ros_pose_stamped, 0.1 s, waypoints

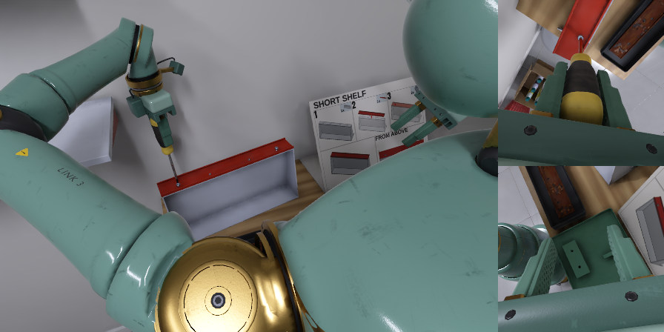R 394 -248 1141, 14 65 -75, 98 -20 1, 54. L 507 307 1191, 0 -1 -100, -90 -44 0, 29. Base. Camera -80 229 1568, 74 -15 -66, -25 -97 -7
right_pose: {position: {x: 0.3942, y: -0.2482, z: 1.1407}, orientation: {x: -0.723, y: -0.592, z: -0.278, w: 0.223}}
right_gripper: {position: 0.0537}
left_pose: {position: {x: 0.5069, y: 0.3068, z: 1.1908}, orientation: {x: 0.847, y: -0.531, z: 0.003, w: 0.002}}
left_gripper: {position: 0.0289}
base: {forward: 0.0000, left: 0.0000, turn_left: 0.000}

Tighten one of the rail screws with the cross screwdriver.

right_pose: {position: {x: 0.3945, y: -0.2471, z: 1.1401}, orientation: {x: -0.725, y: -0.590, z: -0.277, w: 0.221}}
left_pose: {position: {x: 0.5073, y: 0.3081, z: 1.1903}, orientation: {x: 0.955, y: -0.298, z: 0.003, w: 0.001}}
left_gripper: {position: 0.0001}
